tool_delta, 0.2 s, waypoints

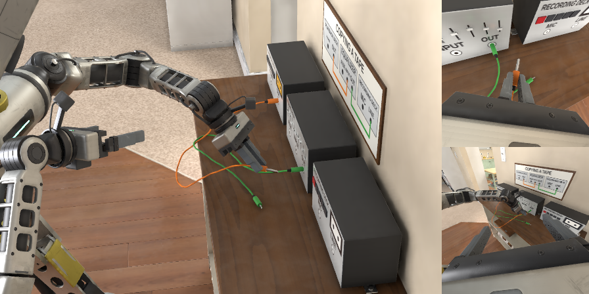R -235 671 1077, 58 31 75, 82 -21 -54, 110. L 42 927 1320, 59 76 -28, -43 -1 -90, 12. Camera 1005, -3 55 83, 100 5 0

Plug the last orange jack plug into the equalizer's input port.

R500500500 L490457496512500486488
